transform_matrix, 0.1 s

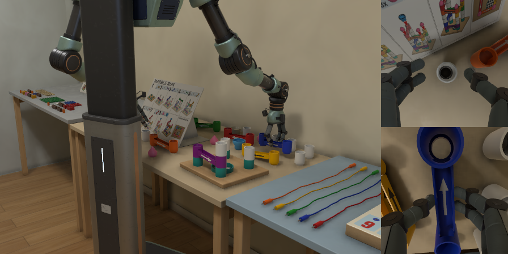R 461 -407 54, 0 0 -100, 91 -42 0, 22, tips 0 -20 145, 12 19 146, -12 20 146. L 335 207 95, 32 -38 -87, -77 -64 0, 57, tips 0 38 145, 12 -37 147, -12 -36 146. Base. Camera -1114 -936 566, 82 50 -26, 52 -86 -1
right matrix: 0.416 0.909 0.004 0.461 0.909 -0.416 0.003 -0.407 0.004 0.003 -1.000 0.054; gripper: 0.022; thumb: 0.000 -0.020 0.145; index: 0.012 0.019 0.146; middle: -0.012 0.020 0.146
left matrix: 0.555 -0.767 0.321 0.335 -0.665 -0.641 -0.383 0.207 0.500 -0.001 -0.866 0.095; gripper: 0.057; thumb: 0.000 0.038 0.145; index: 0.012 -0.037 0.147; middle: -0.012 -0.036 0.146
base: 0.000 0.000 0.000

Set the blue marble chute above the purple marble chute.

right matrix: 0.417 0.909 0.003 0.460 0.909 -0.417 0.004 -0.407 0.005 0.001 -1.000 0.097; gripper: 0.007; thumb: 0.000 -0.009 0.141; index: 0.012 0.009 0.144; middle: -0.012 0.011 0.143
left matrix: 0.555 -0.767 0.322 0.334 -0.665 -0.641 -0.383 0.207 0.500 -0.001 -0.866 0.095; gripper: 0.058; middle: -0.012 -0.037 0.146
